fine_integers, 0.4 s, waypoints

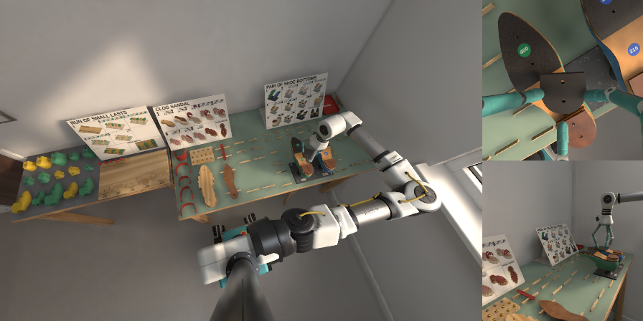R 360 -508 971, 3 -2 -100, -90 -43 -2, 53, tips 0 -35 199, 29 21 199, -24 14 198. Base. Camera 52 -30 1880, 39 -11 -91, -29 -96 -1
36036,-50819,97095,26547,-16730,587,5268,0,-3471,19912,2950,2090,19929,-2369,1369,19761,0,0,0

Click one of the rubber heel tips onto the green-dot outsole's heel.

27995,-49335,96496,29698,-10405,628,3805,0,-2958,19831,2356,1361,19770,-2352,1384,19753,-2,-3,0
